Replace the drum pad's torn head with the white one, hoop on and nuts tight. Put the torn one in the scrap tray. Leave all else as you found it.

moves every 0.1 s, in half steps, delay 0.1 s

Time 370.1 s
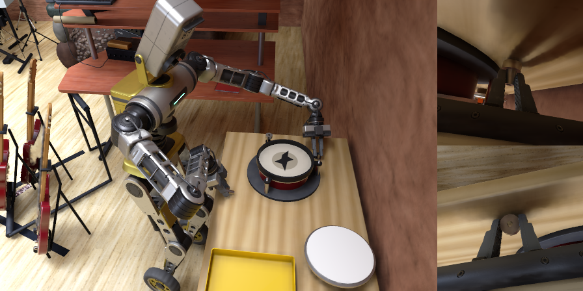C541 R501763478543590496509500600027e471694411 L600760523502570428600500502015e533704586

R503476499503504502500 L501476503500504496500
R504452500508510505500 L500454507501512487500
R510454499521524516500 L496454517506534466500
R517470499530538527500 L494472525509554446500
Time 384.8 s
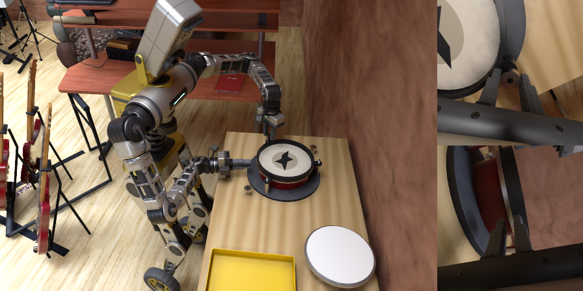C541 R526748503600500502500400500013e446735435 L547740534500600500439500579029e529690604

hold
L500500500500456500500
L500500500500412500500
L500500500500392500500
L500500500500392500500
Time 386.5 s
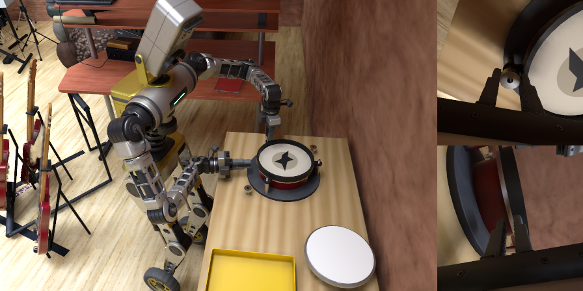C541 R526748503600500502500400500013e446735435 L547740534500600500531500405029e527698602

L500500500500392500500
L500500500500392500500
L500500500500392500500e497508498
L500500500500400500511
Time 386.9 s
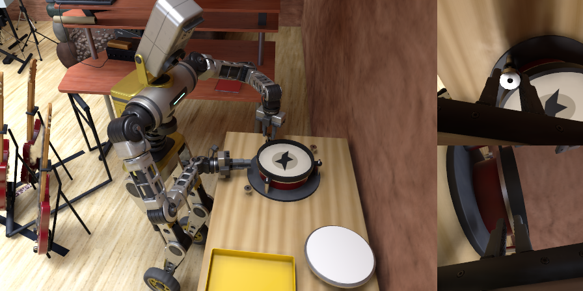C541 R526748503600500502500400500013e446735435 L547740534500600500589500455029e526701602

L500500500500436500500
L500500500500476500500
hold
L498500499500508500500
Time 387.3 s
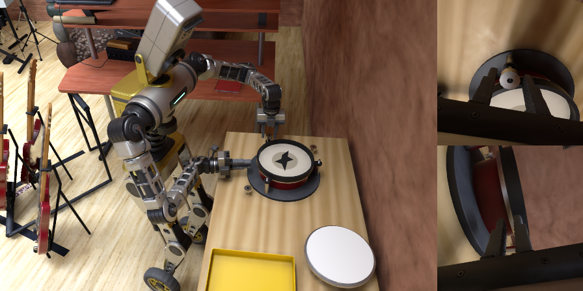C541 R526748503600500502500400500013e446735435 L547740534500600500600500492040e526702601

L498500499500546500500
L500500500500586500500
L502500501500606500500
L500500500500610500500
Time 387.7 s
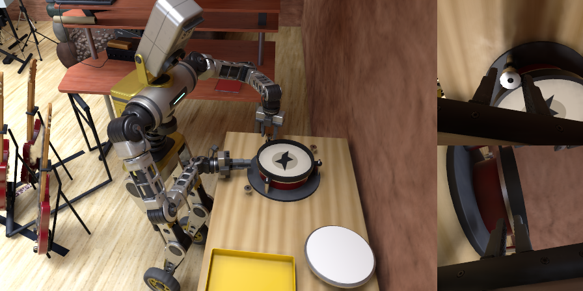C541 R526748503600500502500400500013e446735435 L547740534500600500588500452040e526701602

L500500500500612500500
L500500500500612500500
L500500500500612500500
L500500500500612500500
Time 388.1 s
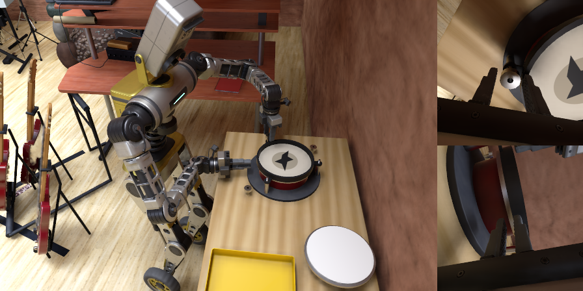C541 R526748503600500502500400500013e446735435 L547740534500600500525500403040e527698602

L500500500500612500500
L500500500500610500500
L500500500500610500500
L500500500499612502500
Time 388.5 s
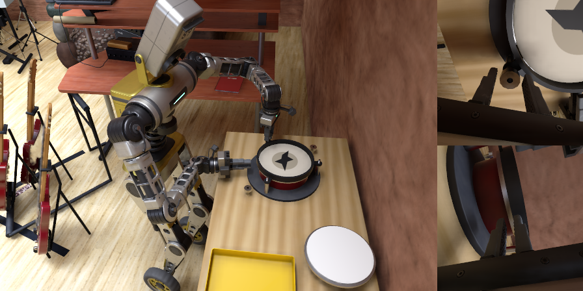C541 R526748503600500502500400500013e446735435 L547740534500600500446500416040e528695603

L500498500499612502500
L500500500500612500500
L500500500498612499500
L500500500500612500500
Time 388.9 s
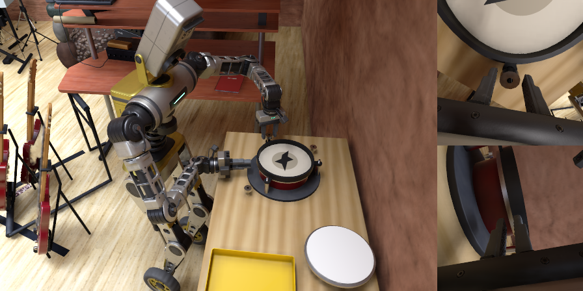C541 R526748503600500502500400500013e446735435 L547740534500600500402500482040e529693603

L500500500500610500500
L500500500500610500500
L500500500500612500500
L500500500500612500500
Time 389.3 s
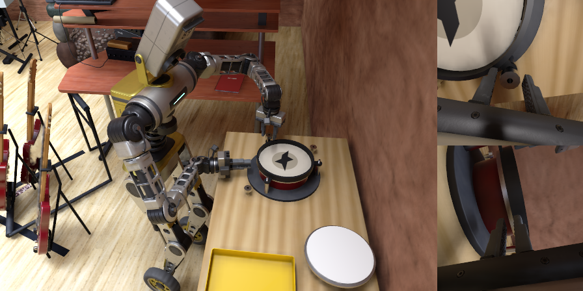C541 R526748503600500502500400500013e446735435 L547740534500600500420500560040e529691604

L500500500500612500500
L500500500500610500500
L500500500500610500500
L500500500500612500500
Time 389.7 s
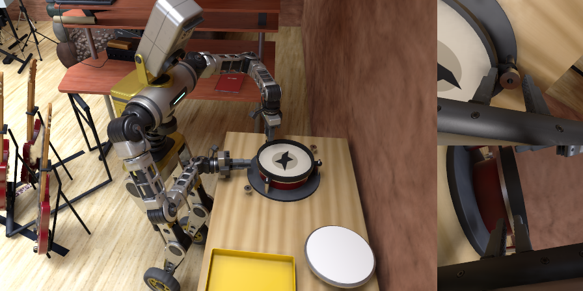C541 R526748503600500502500400500013e446735435 L547740534500600500489500599040e529690604

L500500500500612500500
L500500500500612500500
L500500500500612500500
L500500500500604500478
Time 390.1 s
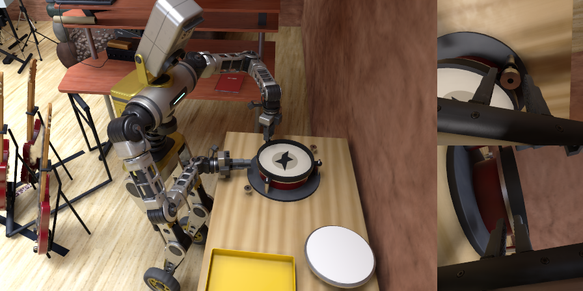C541 R526748503600500502500400500013e446735435 L547740534500600500565500576040e530689604

L500500500500568500500
L500500500500528500500
hold
hold
